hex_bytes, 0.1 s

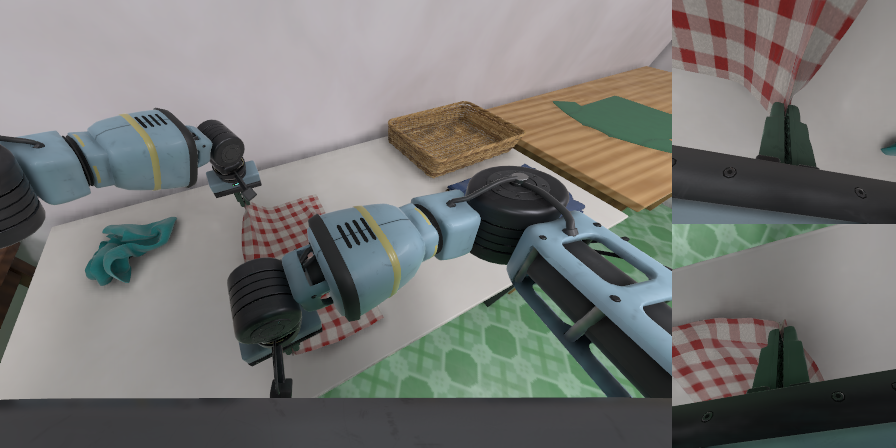R -80 464 106, 0 100 0, -90 0 -43, 2. L -255 463 472, -11 97 21, -90 -1 -43, 3. Base. Head 0 50. Camera 544, 0 77 64, 100 0 0

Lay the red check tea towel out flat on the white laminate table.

803855849800800800FFF80D85D8478018187FCFFF800800800800800
